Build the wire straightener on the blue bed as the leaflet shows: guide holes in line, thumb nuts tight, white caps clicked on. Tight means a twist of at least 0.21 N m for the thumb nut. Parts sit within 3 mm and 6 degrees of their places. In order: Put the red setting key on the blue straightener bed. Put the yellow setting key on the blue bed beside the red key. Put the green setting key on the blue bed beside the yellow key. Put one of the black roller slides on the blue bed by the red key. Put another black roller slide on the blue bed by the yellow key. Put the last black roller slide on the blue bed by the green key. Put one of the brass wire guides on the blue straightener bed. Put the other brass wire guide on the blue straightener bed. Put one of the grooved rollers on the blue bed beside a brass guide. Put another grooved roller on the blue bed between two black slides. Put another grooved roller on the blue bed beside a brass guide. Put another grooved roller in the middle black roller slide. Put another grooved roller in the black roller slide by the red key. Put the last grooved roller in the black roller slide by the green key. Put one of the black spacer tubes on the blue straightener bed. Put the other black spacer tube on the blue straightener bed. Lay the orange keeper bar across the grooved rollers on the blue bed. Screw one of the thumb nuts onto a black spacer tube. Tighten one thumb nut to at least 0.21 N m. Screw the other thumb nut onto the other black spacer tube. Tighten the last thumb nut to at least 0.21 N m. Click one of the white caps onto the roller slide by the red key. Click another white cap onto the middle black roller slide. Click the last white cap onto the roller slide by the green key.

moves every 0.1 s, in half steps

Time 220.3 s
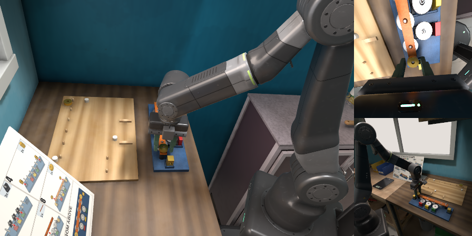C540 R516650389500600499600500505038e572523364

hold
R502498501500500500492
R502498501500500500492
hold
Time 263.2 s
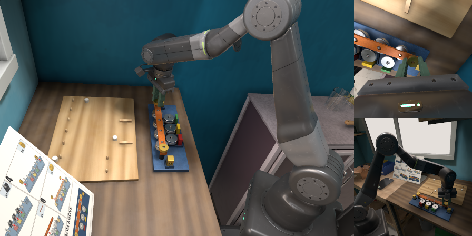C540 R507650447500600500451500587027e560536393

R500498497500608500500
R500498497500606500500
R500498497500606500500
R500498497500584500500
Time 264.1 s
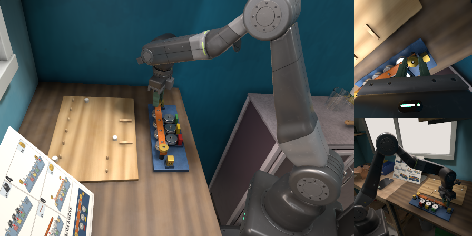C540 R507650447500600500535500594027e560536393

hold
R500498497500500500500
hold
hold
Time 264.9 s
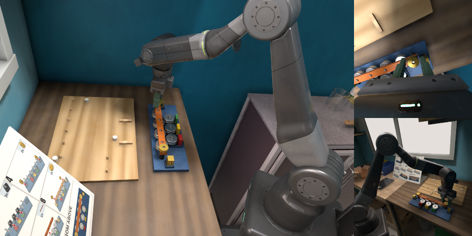C540 R507650447500600500505500600038e560536393

R501498498500394500500
R501500498500394500500
R501500498500394500500
R501498498500394500500
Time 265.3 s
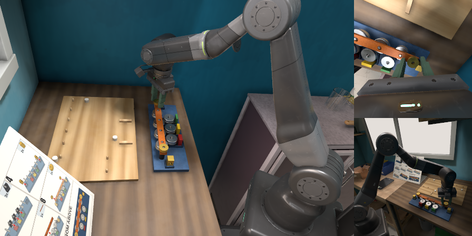C540 R507650447500600500433500574038e560537393

R501498498500394500500
R501498498500392500500
R504498498500392500500
R504498498500394500500
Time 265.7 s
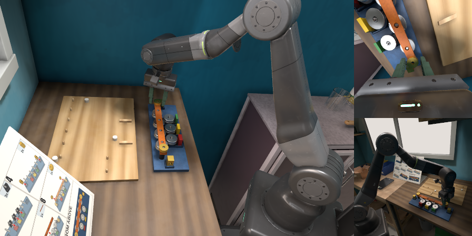C540 R507650447500600500400500505038e560536393

R501498498500394500500
R501500498500394500500
R501500498500394500500
R501498498500394500500
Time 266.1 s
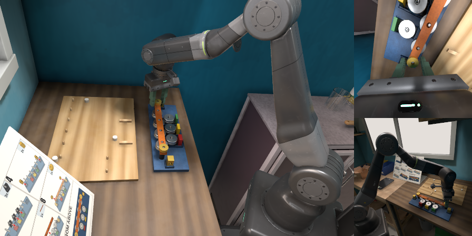C540 R507650447500600500426500433038e560536393

R501498498500392500500
R501498498500392500500
R501498498500394500500
R501498498500394500500
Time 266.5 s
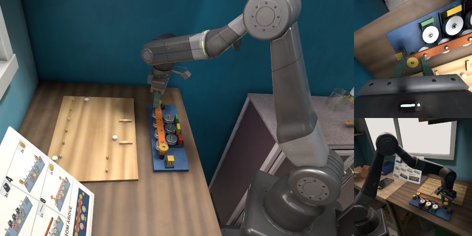C540 R507650446500600500485500401038e560537393

R501498498502394501500
R501498498502394501500
R501498498500394500500
R501498498500394500500
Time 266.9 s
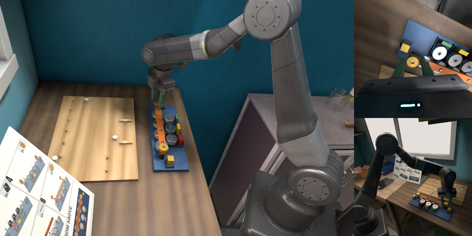C540 R507650446500600500567500426038e560536393

R501498498500400500500
R501498498502436501500
R501500498502476501500
hold
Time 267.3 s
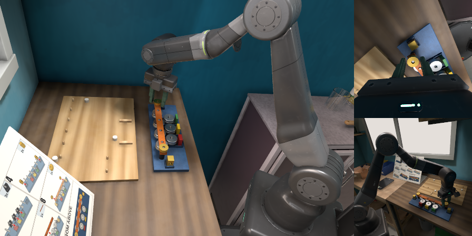C540 R507650446500600500594500465038e560536393

R501498498500500500492
hold
hold
hold
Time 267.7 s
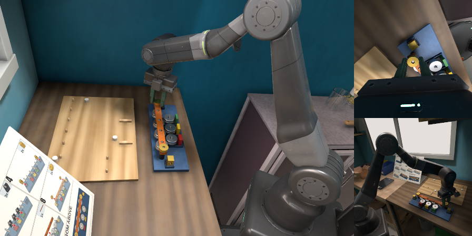C540 R507650446500600500594500465030e560536393

R501498498500500500492
hold
R501498498500508500500
R501498498500546500500
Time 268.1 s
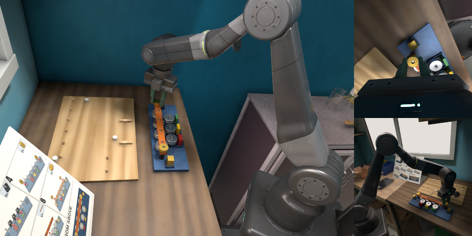C540 R507650446500600500591500460027e560536393

R501498498500586500492
R501498498500608500500
R501498498500612500500
R501498498500612500500
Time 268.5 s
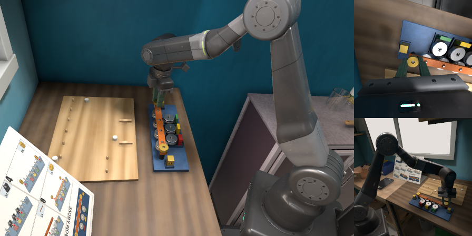C540 R507650447500600500537500407027e560536393

R503498497500610500500
R503498497500610500500
R503498497500612500500
R503498497500612500500
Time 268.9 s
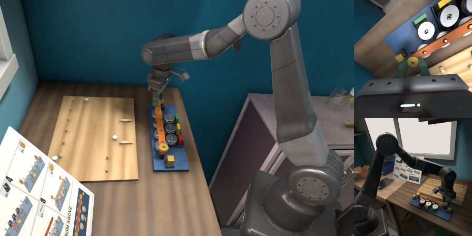C540 R507650447500600500457500410027e560536393

R503498497500612500500
R503498497500612500500
R503498497500610500500
R502498494500610500500
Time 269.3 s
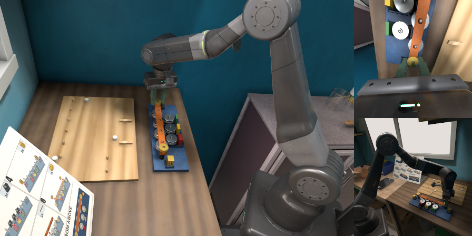C540 R507650447500600500405500469027e560537393

R501498496499612502500
R501498496499612502500
R501498496500612500500
R501498496500612500500
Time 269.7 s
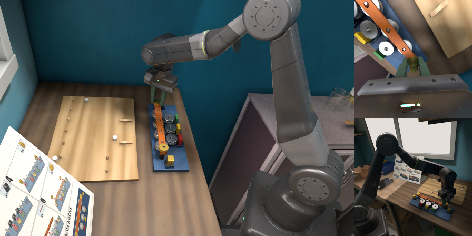C540 R507650447500600500412500548027e560537393

R500498494499612502500
R501498496499612502500
R500498497500608500500
R501498498500572500492
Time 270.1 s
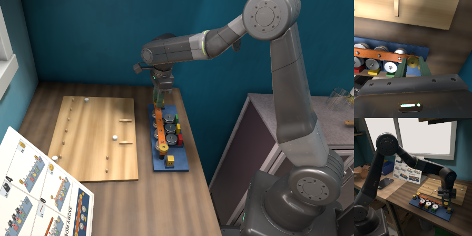C540 R507650447500600500469500595030e560537393

hold
hold
hold
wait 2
R503498497500534500500
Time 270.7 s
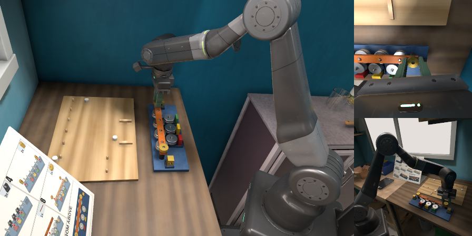C540 R507650447500600500474500597029e560536393

R504498498500562500500
R503498497500548500500
hold
hold
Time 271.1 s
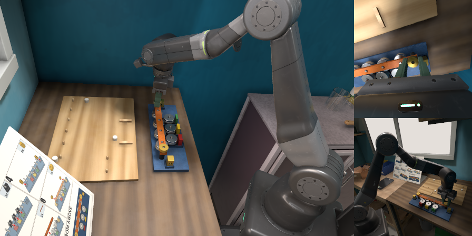C540 R507650447499600500502500600027e560536393

hold
R501498498498504499510
hold
hold
R501498498500502500500
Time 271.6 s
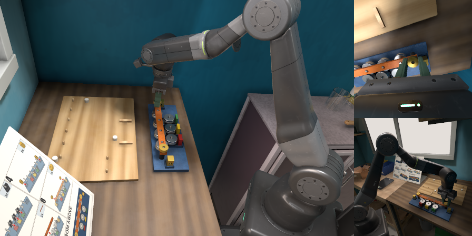C540 R507650447500600500503500600034e560537393

hold
hold
R501490498
R501472498
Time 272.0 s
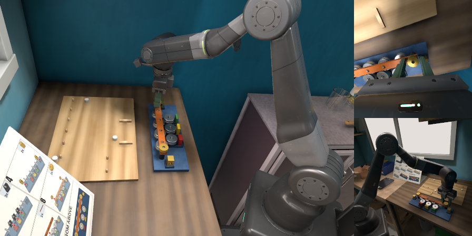C540 R507649447500600500504500600037e560536393

R490458484502498501500
R471456457500496500500
R453468432500492500500
R443482418500490500500
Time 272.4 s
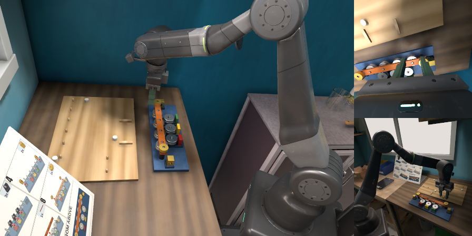C540 R500641437500600500500500600037e561534387

R439492414500490500492
R439500414500490500500
R439508414500490500500
R442514414499490502496
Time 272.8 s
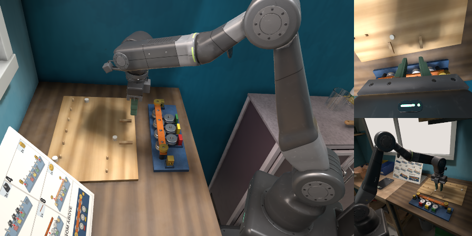C540 R486642419500600500492500600027e555535379

R443520418499490502500
R448528428500490500500
R461532444500492500500
R477532465
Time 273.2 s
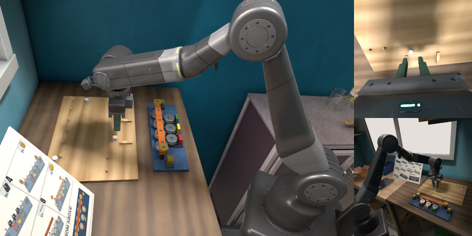C540 R476648405501600500486500599027e548539373

R490522484499498502500
hold
hold
hold
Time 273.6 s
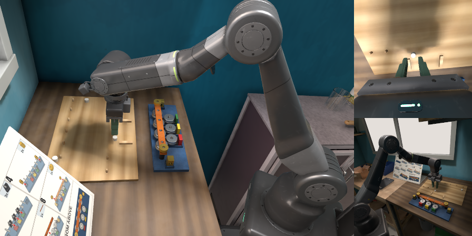C540 R475650404500600500485500599027e546541372

hold
hold
R502498501
R503498503
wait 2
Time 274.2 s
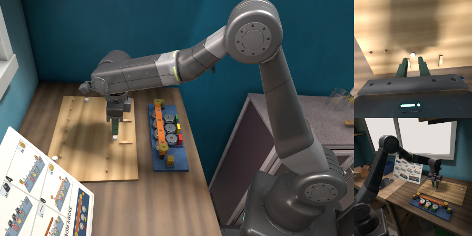C540 R475650404500600500485500599027e546541372

hold
R501512498
R501526498
R501538498
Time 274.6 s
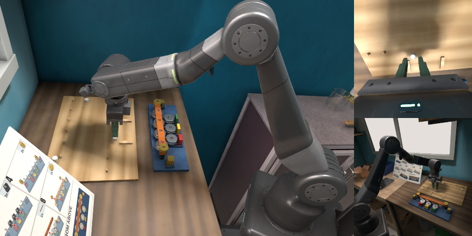C540 R475654404500600500485500599027e545542372

R503540500
R503536500
R503526500
hold
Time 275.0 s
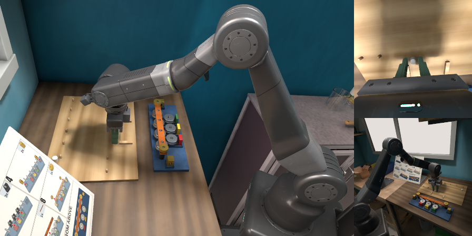C540 R475661404500600500485500599027e542545373

R500502500
hold
R503498500500500500473
R503498500
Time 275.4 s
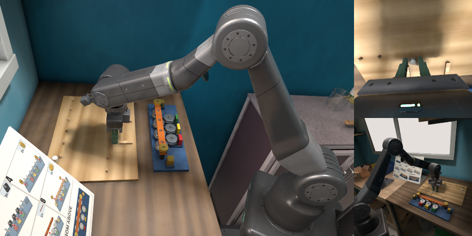C540 R475661404500600500485500599027e541545373

hold
hold
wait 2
R503490500
R503472500
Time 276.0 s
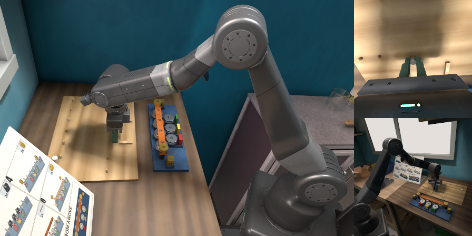C540 R475660404500600500485500599015e542545373

R511450499500494500500
R527432502500486500500
R550430503500480500500
R573440504500478500500
